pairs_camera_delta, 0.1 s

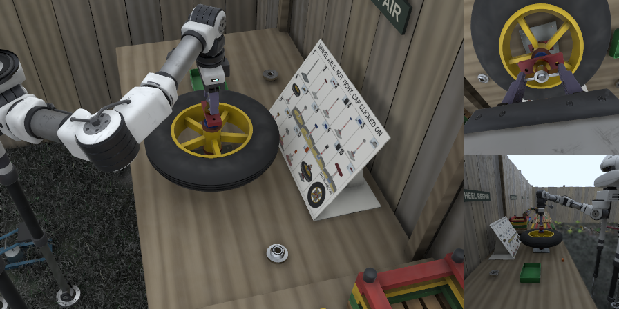R -52 -134 1223, 0 69 72, -24 -70 67, 59. Base. Camera 1823, 1 -70 -71

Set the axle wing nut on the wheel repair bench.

position x=+0 y=-17 z=-17 rotation rx=-0.1 ry=+0.0 rz=+0.1 grip=-10 | base forward=+0 left=+0 turn_left=+0.0
